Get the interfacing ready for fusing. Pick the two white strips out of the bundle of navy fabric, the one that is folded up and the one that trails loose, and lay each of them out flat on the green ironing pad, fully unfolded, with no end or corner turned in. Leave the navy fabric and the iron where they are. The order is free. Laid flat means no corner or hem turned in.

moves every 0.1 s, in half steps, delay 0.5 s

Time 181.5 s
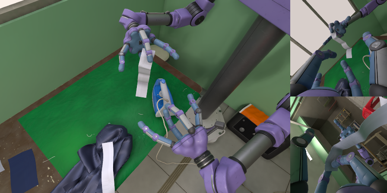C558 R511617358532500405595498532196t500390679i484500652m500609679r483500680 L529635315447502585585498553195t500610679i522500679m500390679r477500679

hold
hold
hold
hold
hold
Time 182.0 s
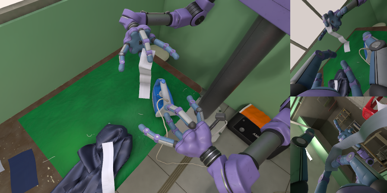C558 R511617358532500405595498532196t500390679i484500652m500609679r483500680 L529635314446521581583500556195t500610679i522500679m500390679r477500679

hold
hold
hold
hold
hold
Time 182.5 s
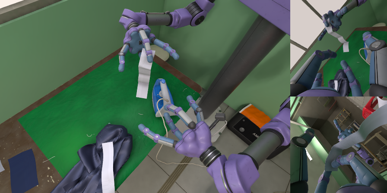C558 R511617358532500405595498532196t500390679i484500652m500609679r483500680 L529635314446521581583500555195t500610679i522500679m500390679r477500679

hold
hold
hold
hold
hold
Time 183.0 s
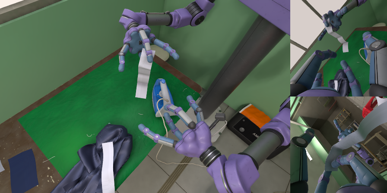C558 R511617358532500405595498532196t500390679i484500652m500609679r483500680 L529635314446521581583500555195t500610679i522500679m500390679r477500679

hold
hold
hold
hold
hold
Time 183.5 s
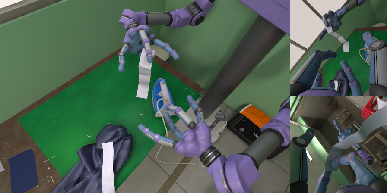C558 R511617358532500405595498532196t500390679i484500652m500609679r483500680 L529635314446521581583500555195t500610679i522500679m500390679r477500679

hold
hold
hold
hold
hold
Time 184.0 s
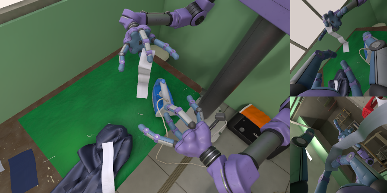C558 R511617358532500405595498532196t500390679i484500652m500609679r483500680 L529635314446521581583500555195t500610679i522500679m500390679r477500679

hold
hold
hold
hold
hold
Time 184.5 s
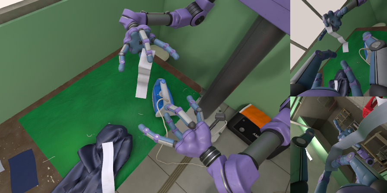C558 R511617358532500405595498532196t500390679i484500652m500609679r483500680 L529635314446521581583500555195t500610679i522500679m500390679r477500679

R501490498 L494506511508496501500
R499482496 L491514520519494500500
R500476494 L485522529527490501500
R501476492 L483524530529488502500
R501474492 L483526534531488503500
R499476491 L483524534533486503500
R501476492 L483526536533486501500
R500476494 L481526536533486501500
R500476494 L481524536533488501500
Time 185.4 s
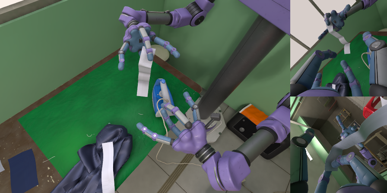C558 R511613357532500405595498532196t500390679i484500652m500609679r483500680 L526638318441509581580492559195t500610679i522500679m500390679r477500679

R501476492 L481524536531488503500
R501476492 L483524536531486503500
R499476491 L483526536532486501500
R500476494 L485520531527490501500
R500478494 L487514523521492501500
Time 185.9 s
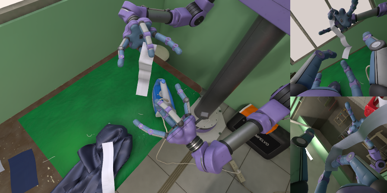C558 R511607355532500405595498532196t500390679i484500652m500609679r483500680 L521643327433484572573475563195t500610679i522500679m500390679r477500679

L493508512
R501496498 L498504506504498499500
R500500500
hold
hold
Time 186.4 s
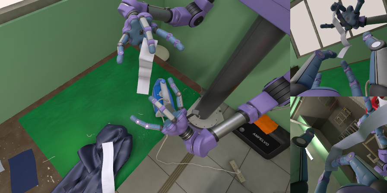C558 R511601353532500405595498532196t500390679i484500652m500609679r483500680 L516648335426465558568460562195t500610679i522500679m500390679r477500679

hold
L491494507
L481490517
L474486520
L474486520
L475486521
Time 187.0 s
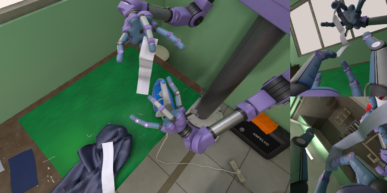C558 R511600353532500405595498532196t500390679i484500652m500609679r483500680 L516649336425463556567458561195t500610679i522500679m500390679r477500679

L479488518
L486492510
hold
hold
hold
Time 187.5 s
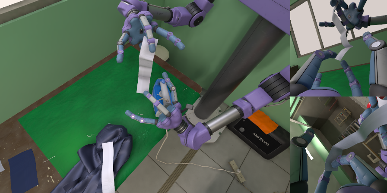C558 R511600353532500405595498532196t500390679i484500652m500609679r483500680 L510646341425463556567458561195t500610679i522500679m500390679r477500679

Li493500500r507500500
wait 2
Li493500499r507500499
Li492500498r507500499
Li491500497r508500498
Li493500497r508500497
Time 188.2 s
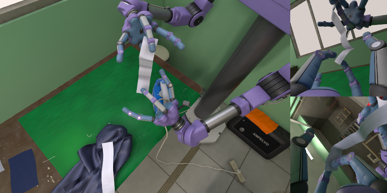C558 R511600353532500405595498532196t500390679i484500652m500609679r483500680 L508645342425463556567458561195t500610679i521500679m500390679r478500679

hold
hold
R502498507 L498498487
R504498512 L497496473503500499500
R505498517 L496496464504500499500
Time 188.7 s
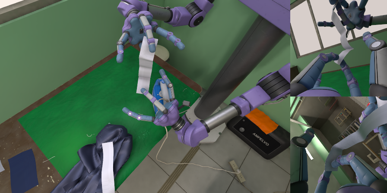C558 R511600353532500405595498532196t500390679i484500652m500609679r483500680 L508645342425464556567458561195t500610679i510500678m500390679r489500678

R505496517 L494496464504500499500
R505496517 L493496461504500499500
R505498515 L495494462506500500500
R505498515 L495494462504502499500
R505496515 L495494462504500499500
R503498510 L495496462504500499500
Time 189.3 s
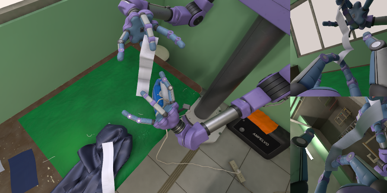C558 R512599355532500405595498532196t500390679i484500652m500609679r483500680 L508644338425463555566456561195t500610679i509500677m500390679r490500678

L494498464505500498500
L494496464505500498500
L496496471504500499500
L496496482
hold
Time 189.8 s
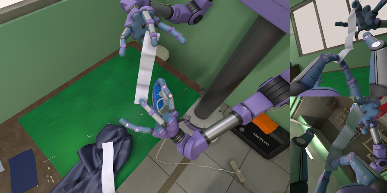C558 R513598359532500405595498532196t500390679i484500652m500609679r483500680 L506643327426461554567454558195t500610679i509500677m500390679r490500678

L500500500
hold
hold
hold
L499504497
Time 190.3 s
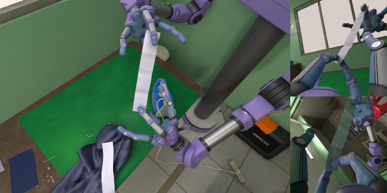C558 R513598360532500405595498532196t500390679i484500652m500609679r483500680 L505642320426459553567451556195t500610679i509500677m500390679r490500678

L498508493
hold
hold
hold
Li507500501r493499501
hold
